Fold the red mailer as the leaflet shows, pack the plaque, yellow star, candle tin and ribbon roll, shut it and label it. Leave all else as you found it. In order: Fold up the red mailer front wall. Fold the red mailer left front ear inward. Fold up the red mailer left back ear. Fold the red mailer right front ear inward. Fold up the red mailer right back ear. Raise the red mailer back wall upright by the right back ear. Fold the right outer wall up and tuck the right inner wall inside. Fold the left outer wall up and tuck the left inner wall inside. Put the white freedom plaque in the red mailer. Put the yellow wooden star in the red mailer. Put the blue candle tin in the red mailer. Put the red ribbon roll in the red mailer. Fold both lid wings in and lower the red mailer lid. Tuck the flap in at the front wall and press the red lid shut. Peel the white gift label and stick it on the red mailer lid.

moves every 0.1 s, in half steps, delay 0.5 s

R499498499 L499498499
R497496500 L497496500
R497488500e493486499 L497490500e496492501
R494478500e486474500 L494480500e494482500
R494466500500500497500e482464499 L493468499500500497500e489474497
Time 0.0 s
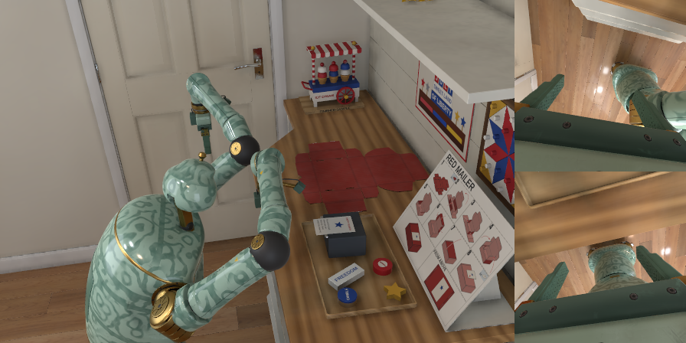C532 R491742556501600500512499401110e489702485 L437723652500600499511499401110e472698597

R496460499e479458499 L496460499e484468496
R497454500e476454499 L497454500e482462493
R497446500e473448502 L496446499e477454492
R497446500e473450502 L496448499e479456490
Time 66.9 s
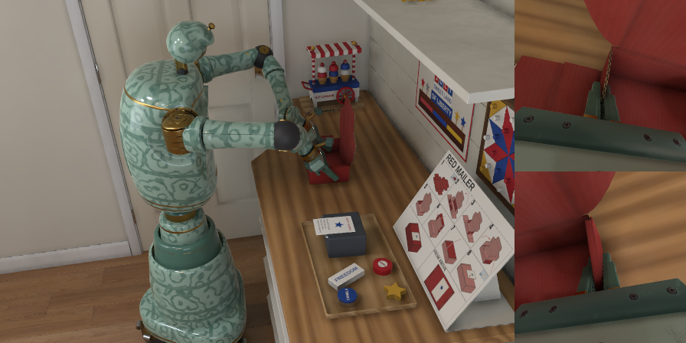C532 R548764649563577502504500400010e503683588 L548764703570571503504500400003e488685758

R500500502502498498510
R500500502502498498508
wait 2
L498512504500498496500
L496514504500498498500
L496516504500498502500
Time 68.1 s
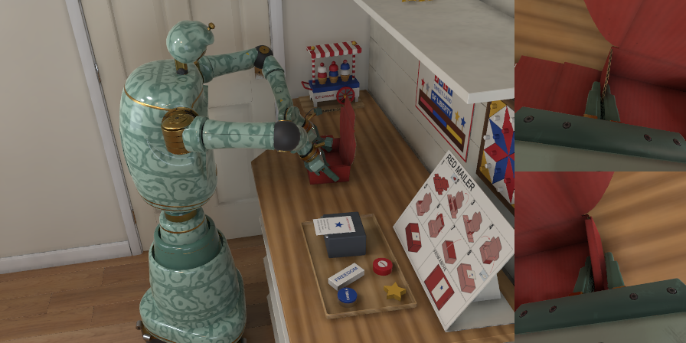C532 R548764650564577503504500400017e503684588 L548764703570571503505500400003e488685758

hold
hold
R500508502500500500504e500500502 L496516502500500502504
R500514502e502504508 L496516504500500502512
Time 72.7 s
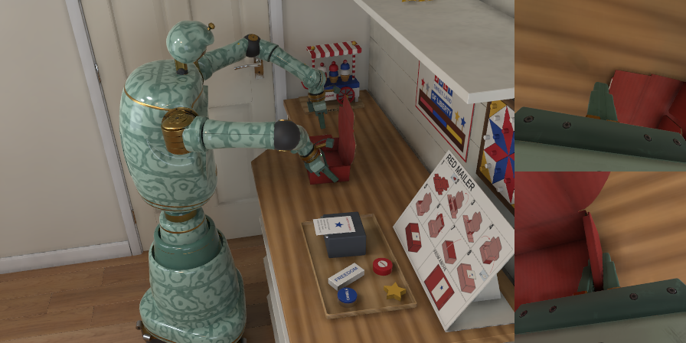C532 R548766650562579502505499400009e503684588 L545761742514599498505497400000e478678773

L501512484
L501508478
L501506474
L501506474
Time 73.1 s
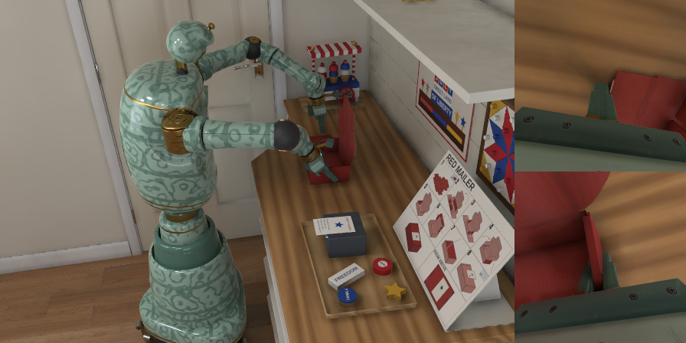C532 R548766650561579502505499400009e503684588 L545766742514599498505498400000e479680772

L501506476
hold
hold
L501502478
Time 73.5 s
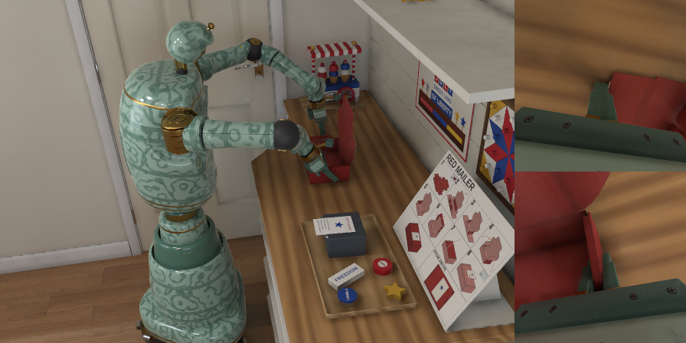C532 R548766650562579502505499400009e503684588 L545767740514599500505499400000e480682771

L501498478
L501492478e500490498
L499484480
L499476480
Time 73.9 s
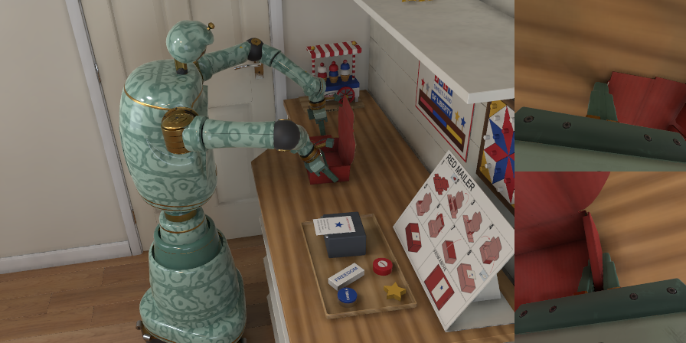C532 R548766650562579502505499400009e503684588 L545767740514599501506500400000e481681770

L499474478
L499474474
L499476472
L499478470
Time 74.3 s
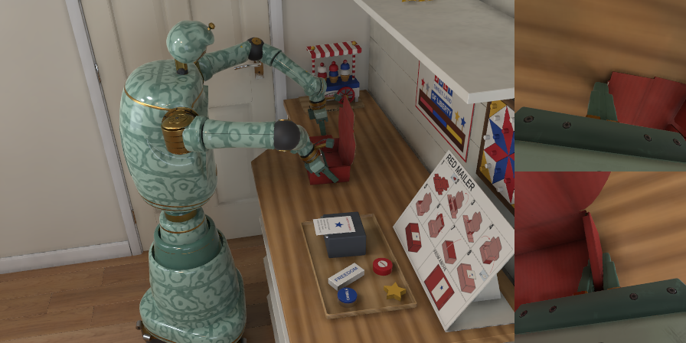C532 R548766649561579502504498400009e503683588 L546766739514599501506500400000e481681769

L499480470
L499486470
L499492472
L499498478
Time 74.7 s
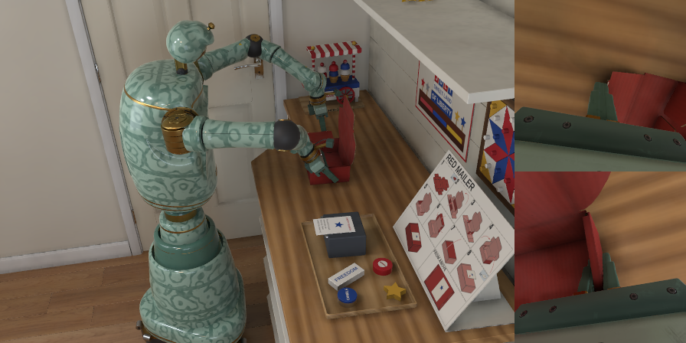C532 R548766649562579502505498400009e503683588 L546761737515599501505500400000e481677770

hold
hold
hold
hold
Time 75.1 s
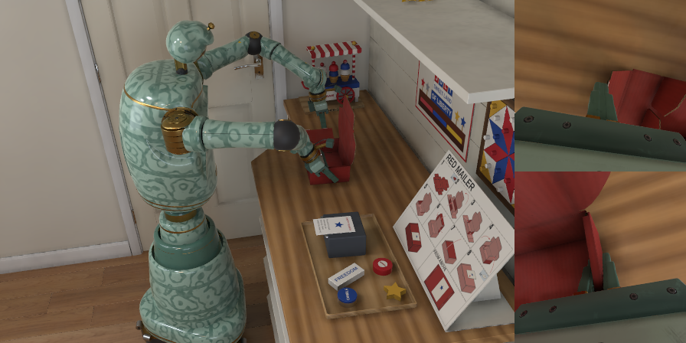C532 R548766649562579502505499400009e503684588 L546756734515599500505499400000e481675769

hold
hold
hold
L500496500
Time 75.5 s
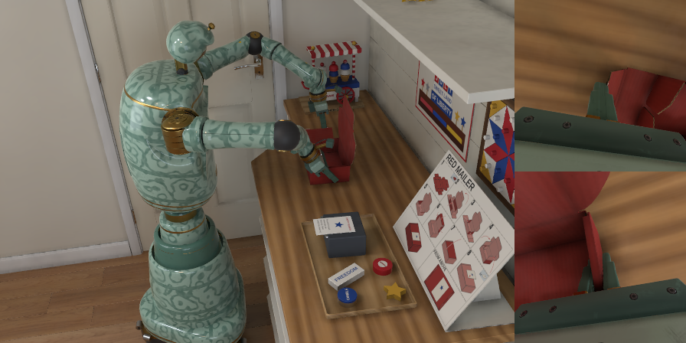C532 R548766649561579502505499400009e503684588 L546756732515599499505498400000e481674768

L500492506496500500500
L497504526478498501500
L493526546460498499500
L493552544452498498500
L497564522452500496500
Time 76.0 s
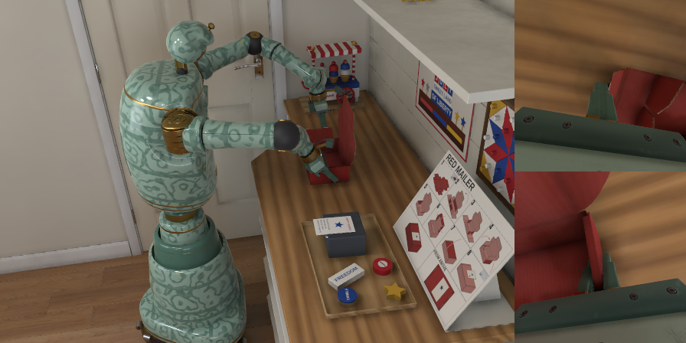C532 R548766649562579502505499400009e503684588 L546756732515599499505498400000e481674768

L501544484448500496500
L505510458446498494500
L504482448454494489500
L502468450468492487512e479510517
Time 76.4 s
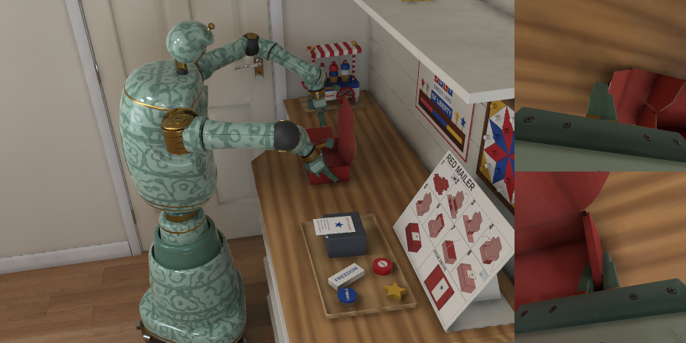C532 R548766649562579503505499400009e503684588 L545757736514598484506483402000e476679775

L503460462480492487500
L501460476488492488540
L502474486494494492535
L502488496498496496530
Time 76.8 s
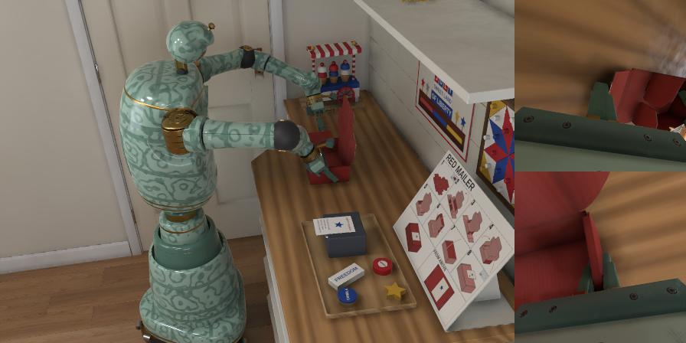C532 R548766649562579502505499400009e503684588 L545765735518584449505448415000e470694781

hold
L500498494498498498500
L501488468496498496500
L504480444494496496500
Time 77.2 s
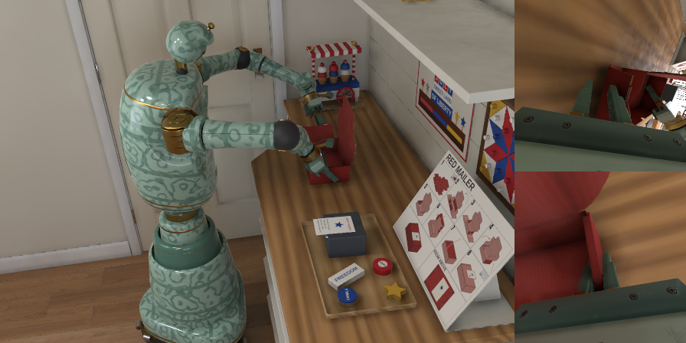C532 R548766650562579503505499400009e503683588 L545757728529572437505433426040e465694785

L506482432
L506490436498500498500
L504494440e527484479
L504498442502500500490
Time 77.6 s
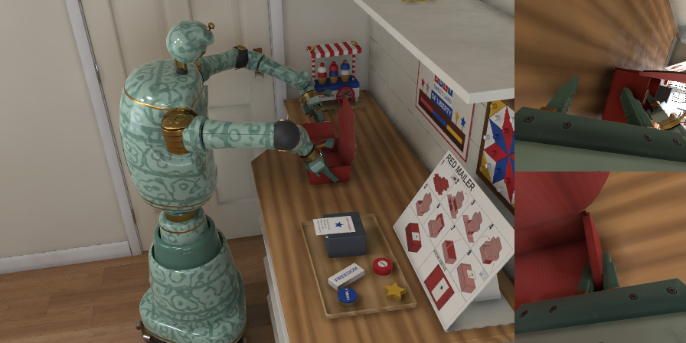C532 R548766649561579502505499400009e503683588 L545755727532570437505432427070e464694786

L504498446
L504500450508500500483
L503506460526496497500
L501512470544494493500e550404438
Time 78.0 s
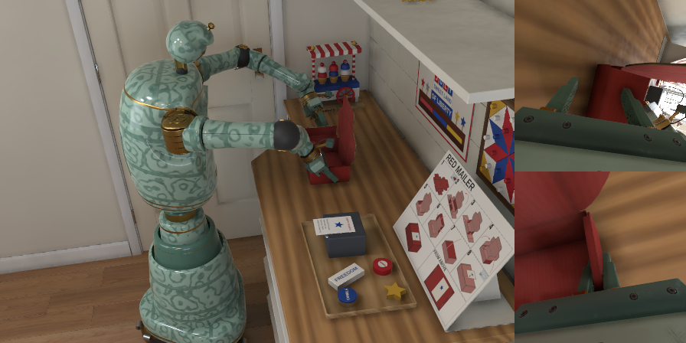C532 R548766649562579502505499400009e503684588 L546751714535567435504429429070e467692784

L499516484556492488500e546420432
L500522496562490484493e538460439
L502530500561490480500e534502447
L502536502557492476493e536522443
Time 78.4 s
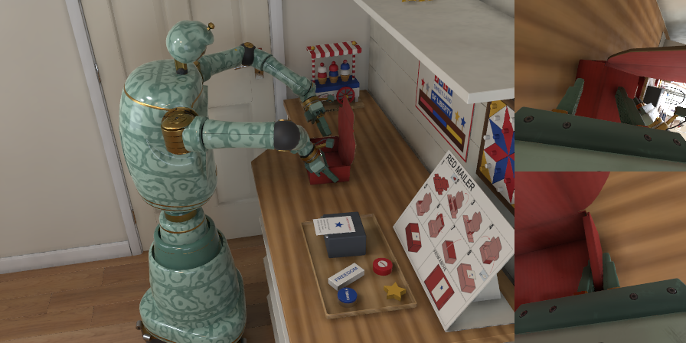C532 R548766649562579502505499400009e503684588 L547751703535569437505431428051e473688778

L504538506547494474500
L504540504533498477492e523538461
L502532506519498483494e511536482
L500524504510500492490
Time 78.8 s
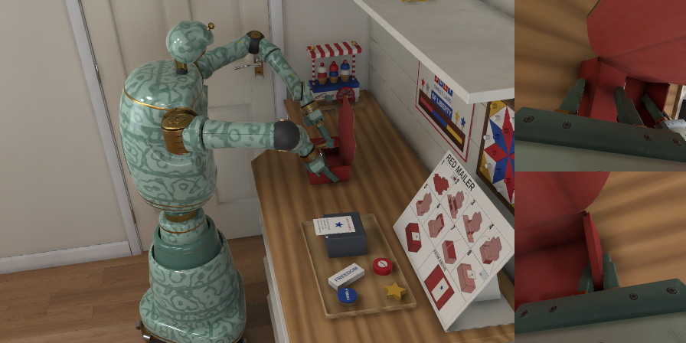C532 R548766649562579502505499400009e503684588 L546754699545584469505463407046e483673766

L500512506504500496500
L498506504500500500490
L500504504500500500490
L500502502500500500490
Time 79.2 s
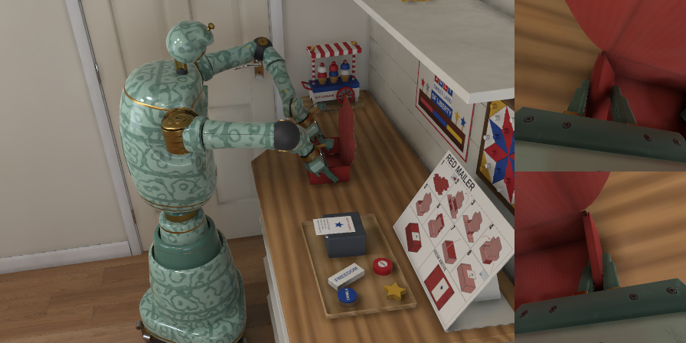C532 R548766649562579502504499400009e503684588 L547760700561579500506496400033e489678755

L500500504500498500491
L500498502500498500493
L500498502500500500494
L500500500500500500495
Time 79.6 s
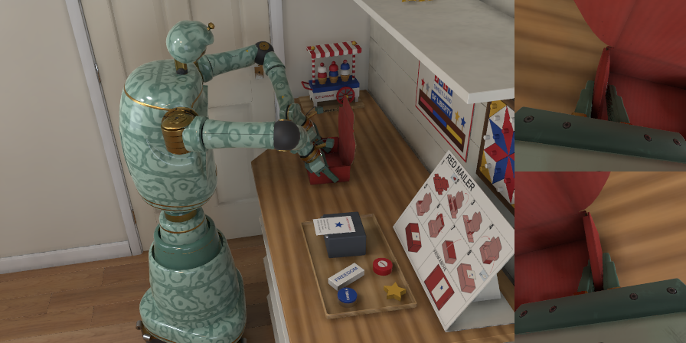C532 R548766649562579502505499400009e503684588 L547763702564576504506500400020e489681755

L500500498500498500495
L502500498500498500495
hold
hold
